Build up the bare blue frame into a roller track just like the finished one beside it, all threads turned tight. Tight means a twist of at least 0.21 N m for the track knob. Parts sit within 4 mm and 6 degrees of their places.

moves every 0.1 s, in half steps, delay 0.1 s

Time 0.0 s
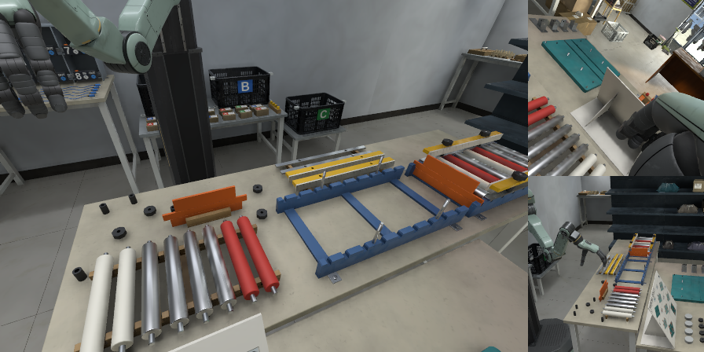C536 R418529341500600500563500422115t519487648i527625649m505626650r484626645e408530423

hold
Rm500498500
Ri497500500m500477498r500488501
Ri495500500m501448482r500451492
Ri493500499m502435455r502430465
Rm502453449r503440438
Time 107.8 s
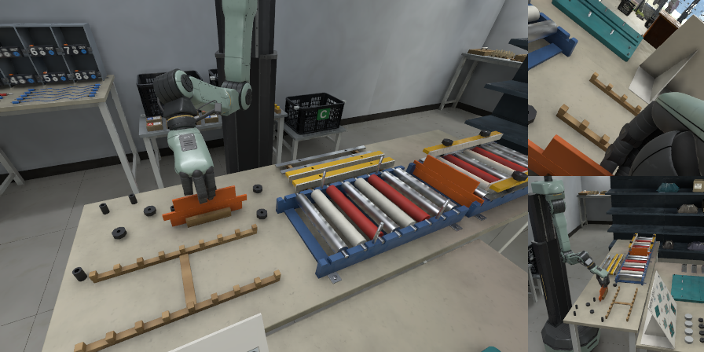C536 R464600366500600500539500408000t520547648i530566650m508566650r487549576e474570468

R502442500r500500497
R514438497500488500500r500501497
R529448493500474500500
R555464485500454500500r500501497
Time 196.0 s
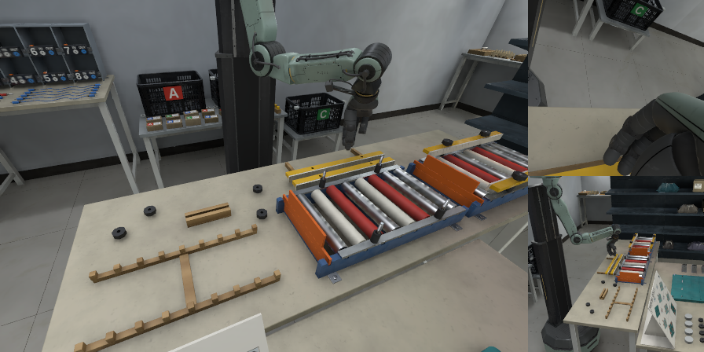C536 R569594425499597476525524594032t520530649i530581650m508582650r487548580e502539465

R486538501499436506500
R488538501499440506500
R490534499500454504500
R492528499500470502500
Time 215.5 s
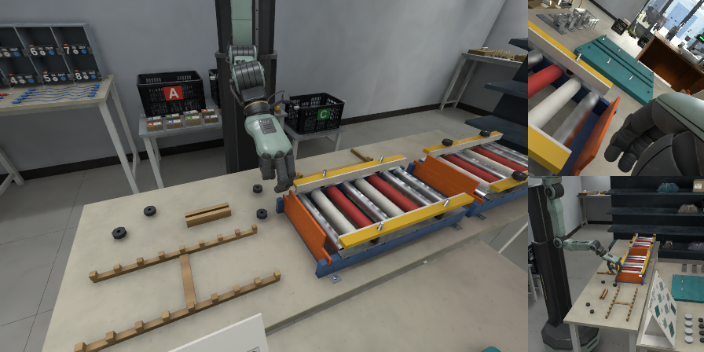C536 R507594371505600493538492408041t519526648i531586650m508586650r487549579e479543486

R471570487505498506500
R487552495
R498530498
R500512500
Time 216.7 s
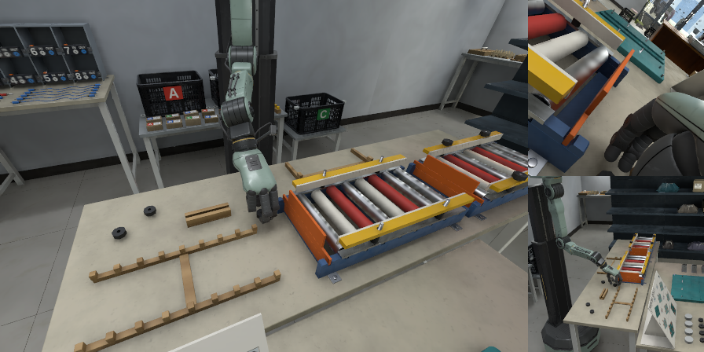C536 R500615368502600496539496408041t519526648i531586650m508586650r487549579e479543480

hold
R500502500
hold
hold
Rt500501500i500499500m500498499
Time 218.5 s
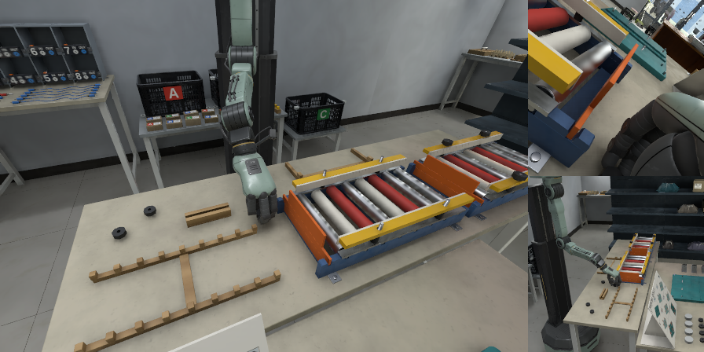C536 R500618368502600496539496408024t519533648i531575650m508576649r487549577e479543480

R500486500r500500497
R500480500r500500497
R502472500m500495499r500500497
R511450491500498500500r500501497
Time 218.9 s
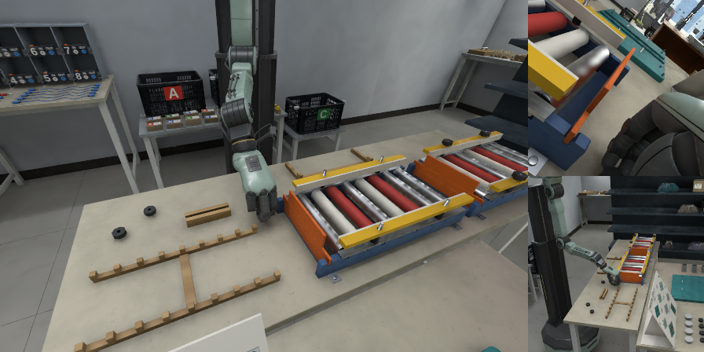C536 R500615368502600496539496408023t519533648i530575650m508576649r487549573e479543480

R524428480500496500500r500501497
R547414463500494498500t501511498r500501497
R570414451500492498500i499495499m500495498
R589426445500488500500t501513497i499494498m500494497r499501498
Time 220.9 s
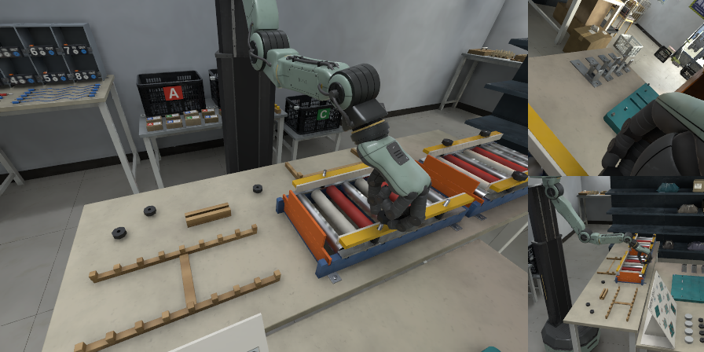C536 R565588338503600497562496422023t519533648i530575649m509576650r486552568e502529438

R498506502496502504500
R500508502
R500508502
R500510502
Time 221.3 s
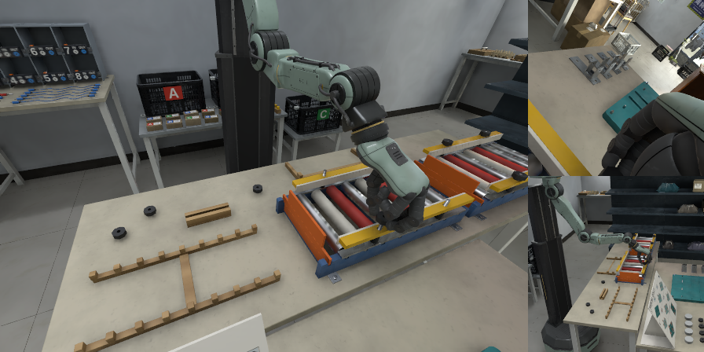C536 R565589338501600495562496421023t519533648i530575649m509576650r486552568e503529438

R500510500
R500510500
R500508500
R500508500
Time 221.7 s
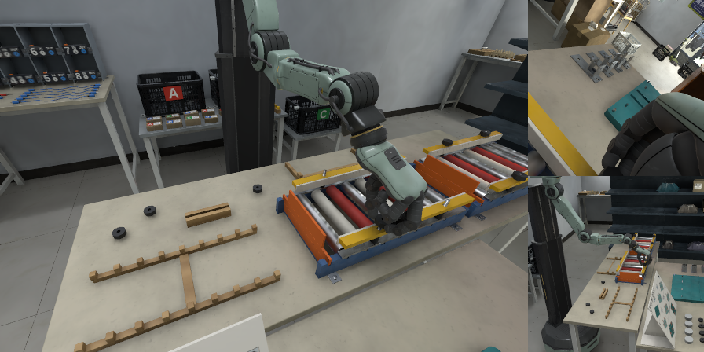C536 R565591338501600495562496421023t519534648i530575650m509576650r486552568e503529438

R500510500
R500510500
hold
hold
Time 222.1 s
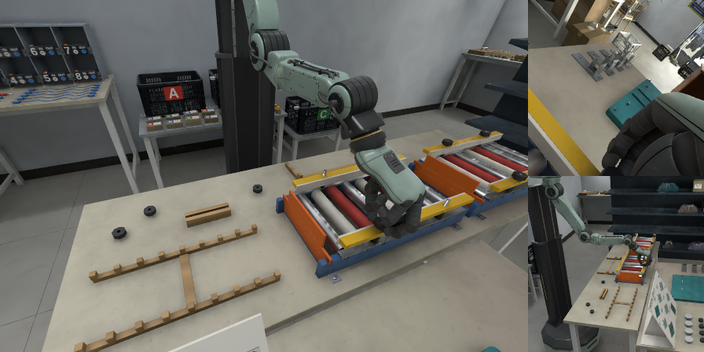C536 R565593338501600495562495421023t519533648i530575649m509576650r486552568e503529438

R500500500
hold
hold
hold
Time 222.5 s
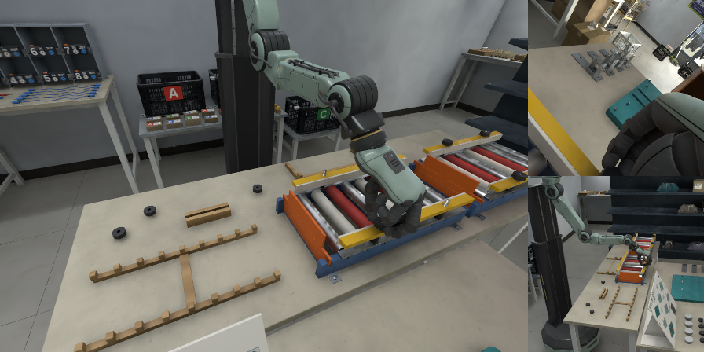C536 R565593338501600495562496421023t519533648i530575649m509576650r486552568e503529438

R500502500t501508498i500496499m499495498
R498504500t500501500i500499500m500499500
Rt500499500i500501500m500501500
R498506502
Rt500499500i500501500m500501500
Rt500499500i500501500m500501500
Rt500497500i500503500m500503500
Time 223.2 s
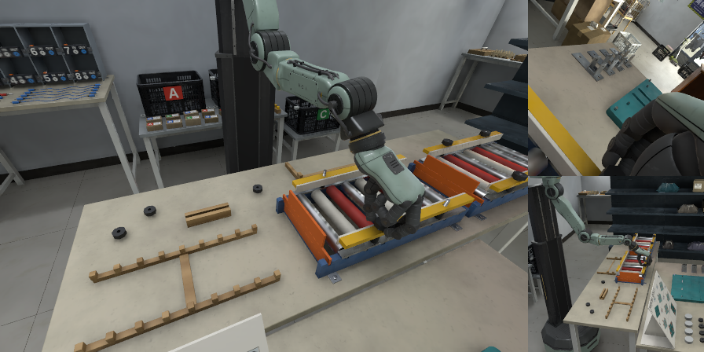C536 R565593338501600495562495421027t519532648i531577650m508578650r486552568e503529438

Ri499503500
Rt500499500
Ri500503500m500503500r500498504
Rm500502500r500499506
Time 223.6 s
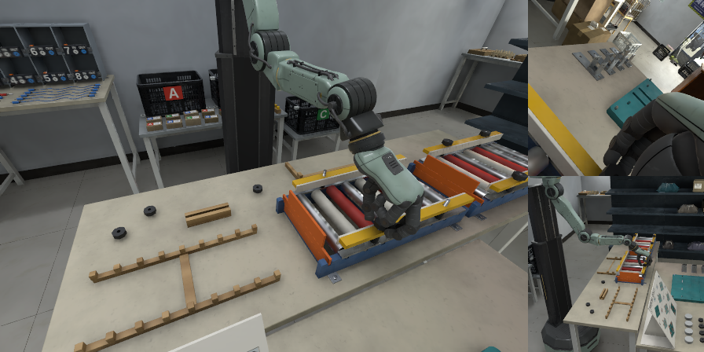C536 R564593338501600495562496421032t519529648i530580650m508581650r486552568e503529438

Rr500499506
R497498488502500500500r500499506
R492498461506500501500i500501500r501498505
R497498452510500501500r501498505
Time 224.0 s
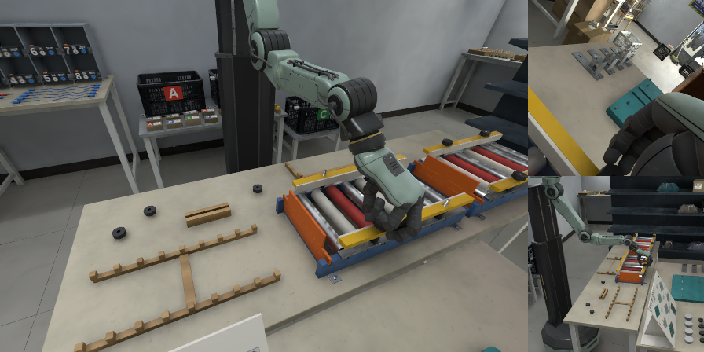C536 R564593337500600496562497421034t519529648i530582650m508582650r486550576e503529437

R515498484t500501500
R532498519t501504500
R545498532t503507500
R540498542t509509500
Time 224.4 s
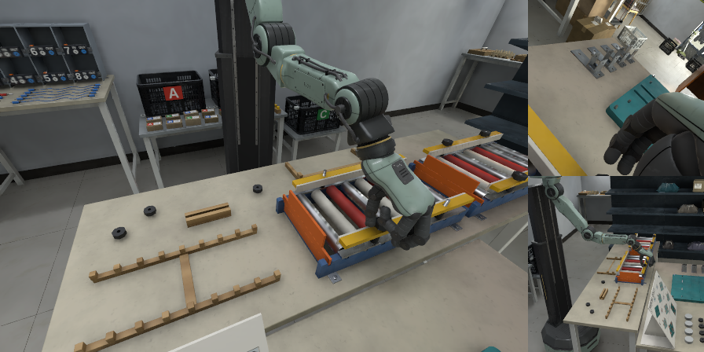C536 R566593334500600500562500421042t511522649i530582650m508582650r487548579e506524431

R514500559t512515499
R480502560t507513499
R456502520t501501500
R443500475t498497500
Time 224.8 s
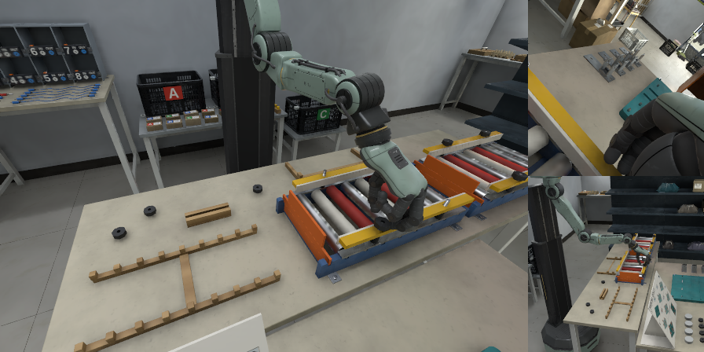C536 R568593345500600499562500422031t522534648i530583650m509586651r487548579e504530441

R431502455m498494498
R439504454t498497500m497487497
R485506451i498491499m499490497
R538502458i499490499m500498500
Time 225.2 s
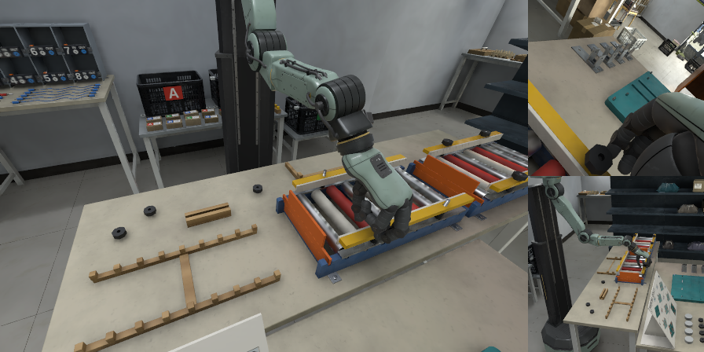C536 R557593336500600500562500422035t520530648i531586650m508582649r487548580e500529436

R559496488i500497500m500501501
R552500521i500500501m500503501
R546502534i500502500
R542502540t509505500
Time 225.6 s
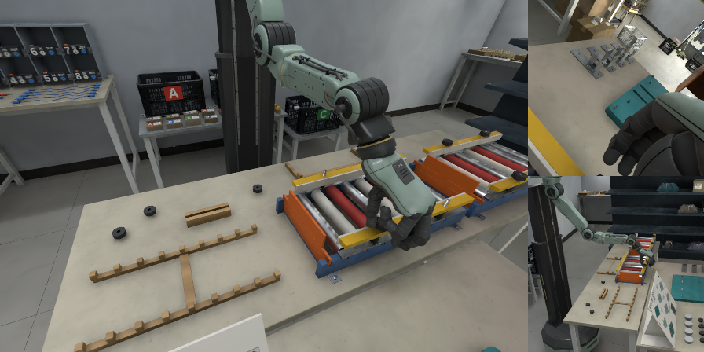C536 R566593334499600500562500421040t510523648i531582650m508582650r487548580e506524430

R518502557t513512500
R486502564t509512499
R461504530t501503500
R444500481t498499500
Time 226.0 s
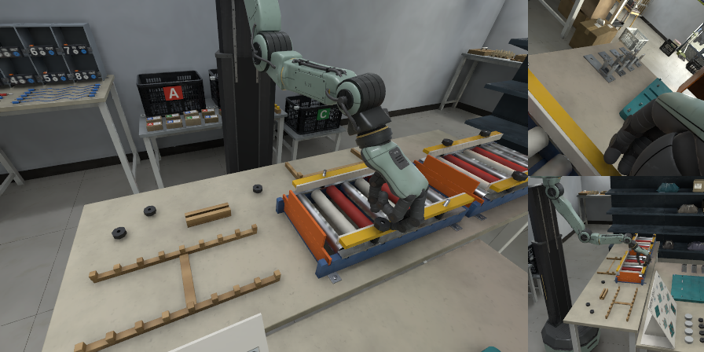C536 R568593346500600500562500421032t523532648i531583650m508584650r487548580e504530440

R431500455m499495499
R429504449t498498500m498488497
R473506450i498493499m499488497
R532504455i498489499m500497499
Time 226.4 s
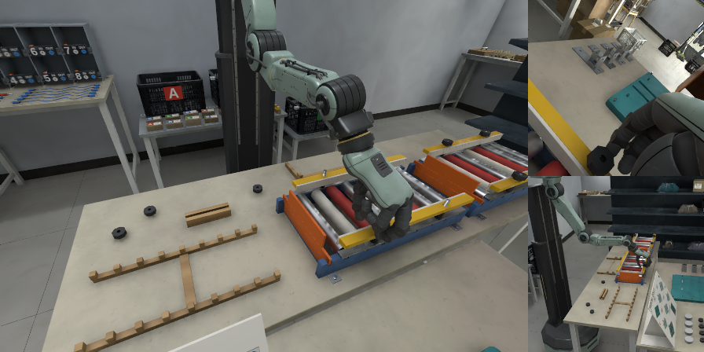C536 R557593336500600500562500422036t520530648i531588650m508582650r487548580e500529437

R558496480i500496499m500501500
R554498515i500499500
R543502532i500501500
R542502538t508504501
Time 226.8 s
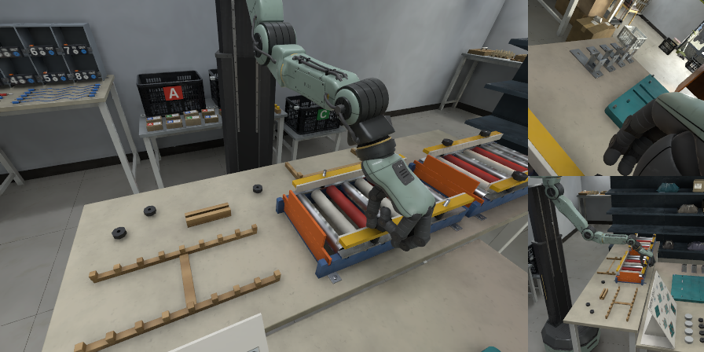C536 R566593334499600500562500421039t510523648i531581649m508582649r487548580e506524430

R523502552t513510500
R494502565t510512499
R464504540t503505499
R445500489t498500500
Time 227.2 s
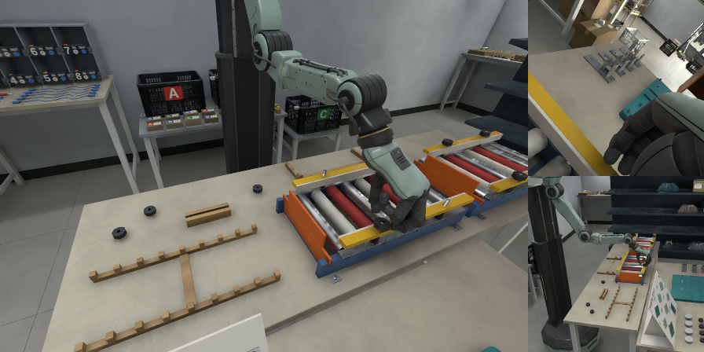C536 R569594345500600500562500421032t523531648i531582650m508583649r487548580e504529440

R433500456
R427502449m498489498
R463504449t499499500m499487497
R519504452i498489499m500496499
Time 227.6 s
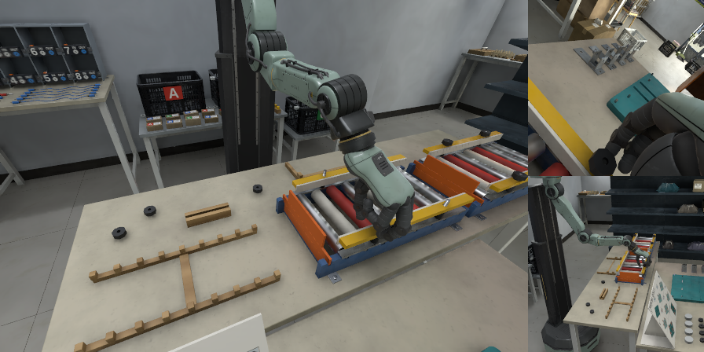C536 R557593337500600500562500422036t520531649i532589651m508583650r487548580e500529437

R554498473m500501500
R555500509i500499500
R545502530i500501500
R544500536
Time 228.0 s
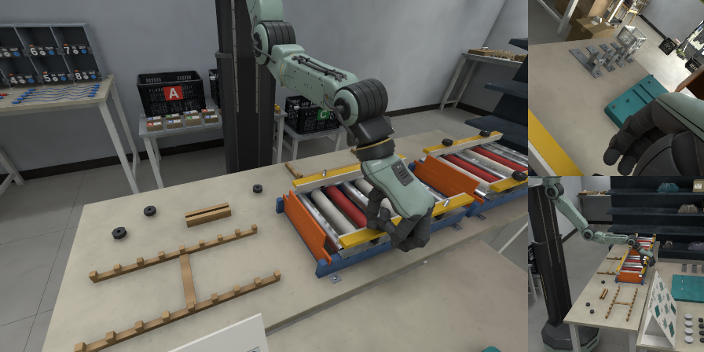C536 R566593333499600500562500421038t510525648i531581650m508582649r487548580e505523430

R529500549t513509500
R501502566t512513499
R469504547t504506499
R447500497t499500500
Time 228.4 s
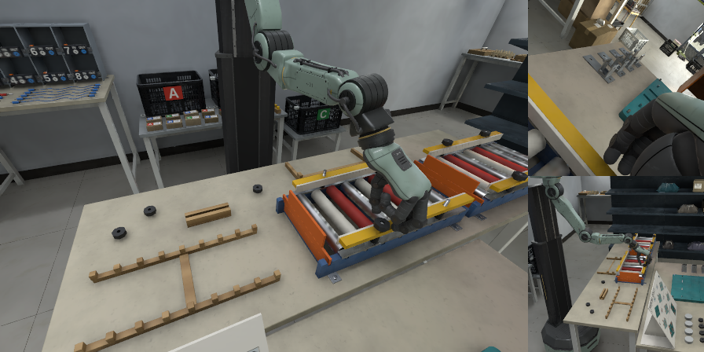C536 R569594345500600500562500421032t522531648i531582650m508582649r487548580e505529439

R436498462
R427502449t497498501m498491498
R453504450m498486497
R507504449i497489499m500494499
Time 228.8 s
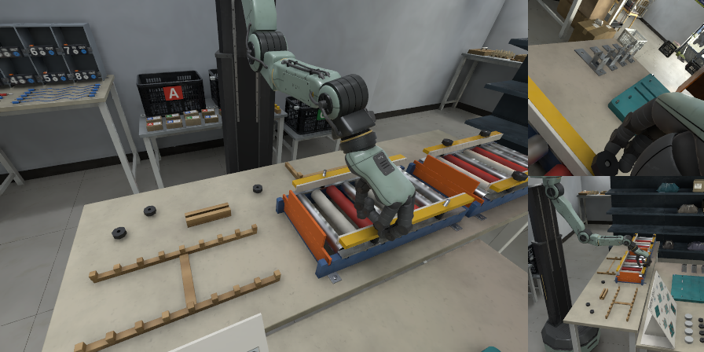C536 R558593337501600500562499422038t520530649i532590651m508584650r487548580e501529438

R549500467i499493499m501500500
R557498502i500499500
R547502528
R546500534t506503499m500501500
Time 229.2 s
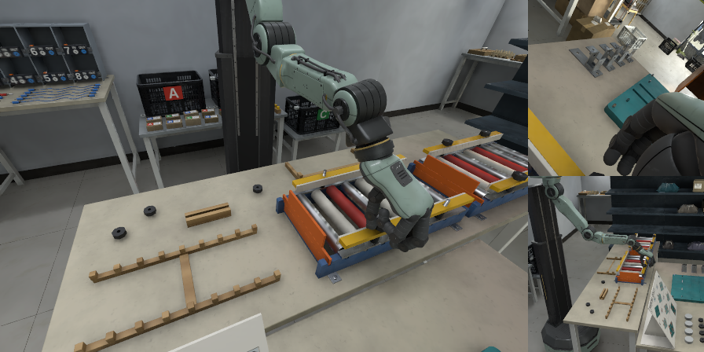C536 R565594333500600500562500421037t512525649i530581650m509582650r487548580e505523430

R533500545t511508499i500501500
R506500560t512513499
R473502553t505507499
R451500509t500501500
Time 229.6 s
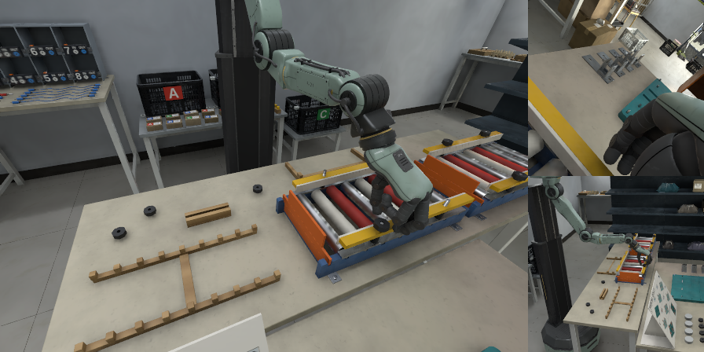C536 R569594344500600500562500421033t522531648i531582650m509582650r487548580e505528438

R439498468t497499501
R429502451t497498501
R434504460m497486497
R454506480i498490499m498491498
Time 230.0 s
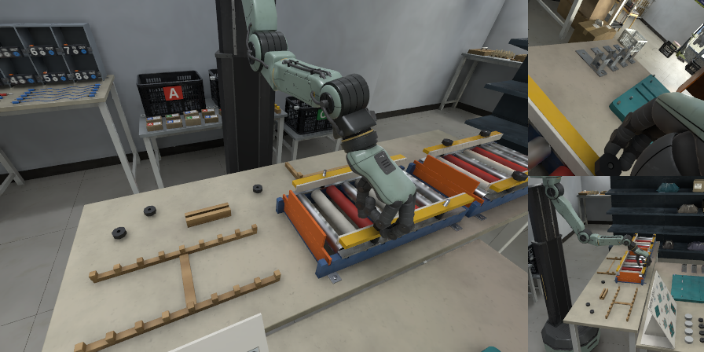C536 R559593338501600499562499422039t520530649i533592651m509585650r487548580e501530438

Ri498489499m500498500
R500498502i499494499m500502501
Ri500499500
R515500490i501502500m500502500
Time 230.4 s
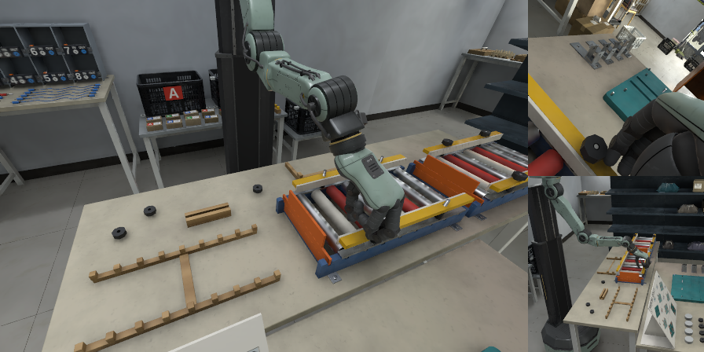C536 R555593337500600500562500421032t520530649i530580650m508581650r487548580e499529437

R541500468
R559500464i501504501
R556498492i500502500
R544500522
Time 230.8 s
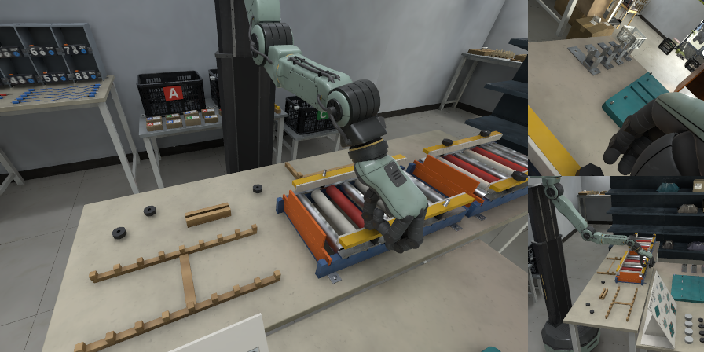C536 R563594332500600500562500421035t518529649i531583650m508583650r487548580e504524430

R544500534i500499500
R537500545t511506500
R514500561t514512499
R482502560t509511499
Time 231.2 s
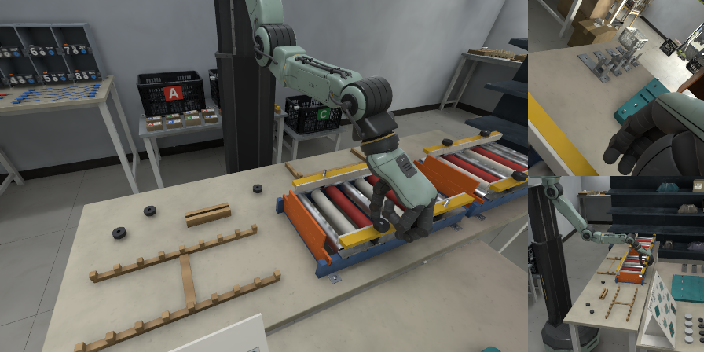C536 R570593340500600500562500421037t518527649i531582650m508583650r487548580e507525434

R456502518t501502500
R441498474t498499500
R431502453t496497501m499494499
R437506450t498498500m498487497
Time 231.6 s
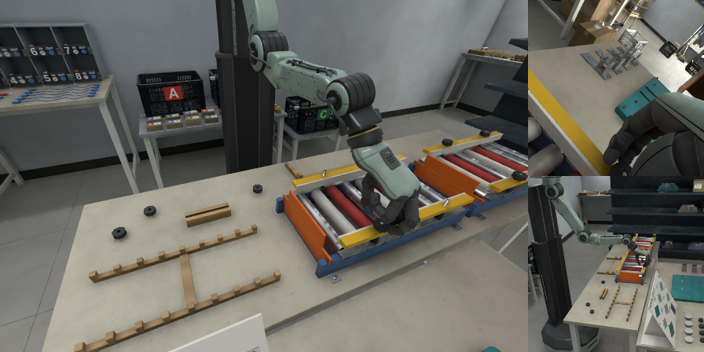C536 R563593341501600499563499422039t521531649i532585651m509593652r487548580e502530440

R483506449t499499500m499489497
R538502456i497490498m500498500
R557496486i499497499m500501500
R550500521i500500499m500503501
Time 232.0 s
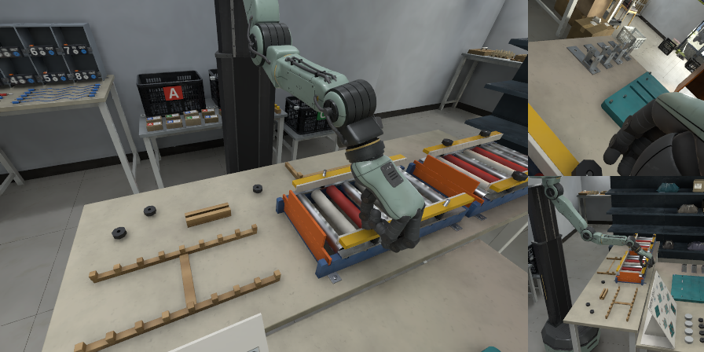C536 R562593331501600500562500421032t520530649i530581650m508580649r487548580e504524430

R546502534i501501500
R542502540t510505500
R520502558t515510500
R493500569t516513500
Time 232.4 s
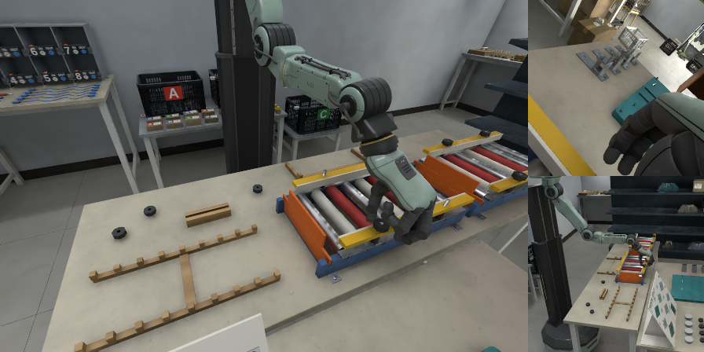C536 R570593339500600500562500422039t515524649i531582650m508583650r487548580e507525433

R463502532t503504500
R444500479t498500500
R431502453t496498500
R422502441m498493498
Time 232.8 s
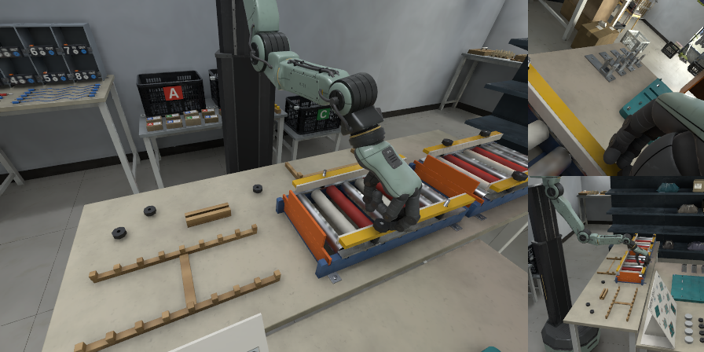C536 R565593344501600500563499423037t521531649i531582650m512592652r487548580e502530441

R457504456m496485496
R503504474i496489499
R534502503i497491499m499499500
R540498518i498495499m500502501
